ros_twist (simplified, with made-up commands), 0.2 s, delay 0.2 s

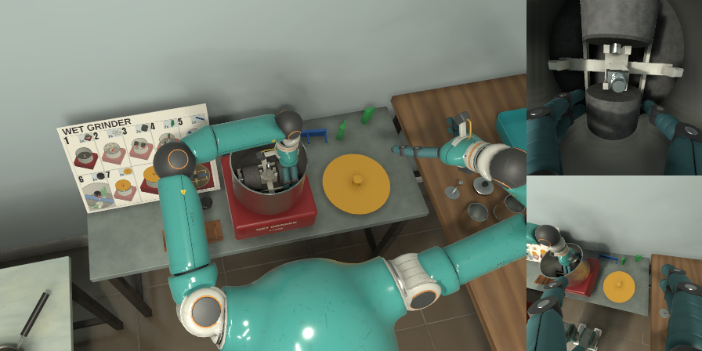R 332 -315 497, 73 21 -65, 26 -97 -2, 126, tips 0 -75 146, 12 74 147, -12 74 147. L 476 -44 176, -1 -1 -100, 100 2 -1, 81, tips 0 49 145, 12 -49 147, -12 -49 147. Base. Camera -155 161 1402, 45 -10 -89, -19 -98 1

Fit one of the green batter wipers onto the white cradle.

right_twist: {linear: {x: 0.000, y: 0.000, z: 0.000}, angular: {x: 0.00, y: 0.00, z: 0.00}}
right_gripper: {position: 0.126}
right_thumb: {thumb_x: 0.000, thumb_y: 0.000, thumb_z: 0.000}
right_index: {index_x: 0.000, index_y: 0.000, index_z: 0.000}
right_middle: {middle_x: 0.000, middle_y: 0.000, middle_z: 0.000}
left_twist: {linear: {x: 0.002, y: 0.008, z: 0.151}, angular: {x: 0.00, y: 0.00, z: 0.00}}
left_gripper: {position: 0.082}
left_thumb: {thumb_x: 0.000, thumb_y: 0.000, thumb_z: 0.000}
left_index: {index_x: 0.000, index_y: 0.000, index_z: 0.000}
left_middle: {middle_x: 0.000, middle_y: 0.000, middle_z: 0.000}
cmd_vel: {linear: {x: 0.000, y: 0.000}, angular: {z: 0.00}}
